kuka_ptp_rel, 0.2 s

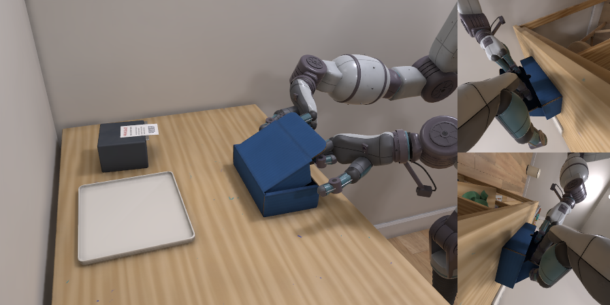R joints 8 18 5 106 88 -55 -148, 639 -217 885, 94 22 -25, -22 98 3, 0, tips 15 40 152, 27 57 152, 9 56 78. L joints 28 29 -52 112 -20 -32 -34, 642 -30 882, 96 11 -25, -10 99 7, 61, tips 21 -3 153, 21 -113 155, 8 -55 92. Torso joints 542. Base. Camera 1017 542 1321, -29 -81 -50, -94 33 1

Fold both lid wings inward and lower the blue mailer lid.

L: PTP_REL {A1 -3.14, A2 2.87, A3 1.34, A4 5.49, A5 1.34, A6 -4.05, A7 1.01}
L: GRIP(60.6)
L: SET_middle({middle_x 0.0, middle_y 0.8, middle_z 2.0})
